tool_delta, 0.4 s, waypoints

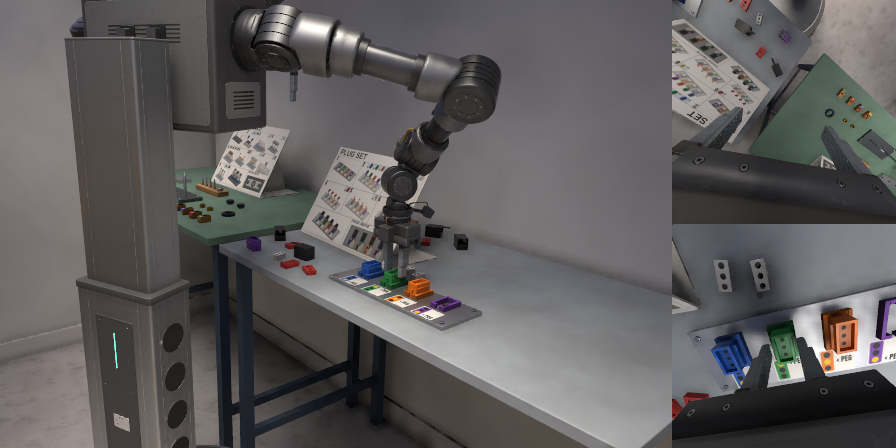R 150 454 1284, 1 100 0, 63 0 -78, 36. L -177 79 1735, 0 100 0, -89 0 46, 110. Base. Camera 503, 1 26 97, 100 -2 0

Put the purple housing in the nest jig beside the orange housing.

R500494486501499500502 L499499500 B500500500
